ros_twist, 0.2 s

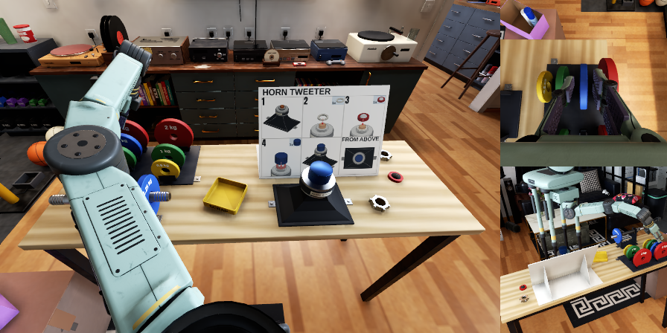R 939 223 961, 15 55 -82, 97 -26 0, 32. Base. Camera 234 -24 1352, 69 -21 -70, -30 -96 0

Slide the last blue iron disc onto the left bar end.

twist: {linear: {x: 0.009, y: 0.030, z: -0.108}, angular: {x: 0.00, y: 0.00, z: 0.00}}
gripper: {position: 0.032}
cmd_vel: {linear: {x: 0.000, y: 0.000}, angular: {z: 0.00}}
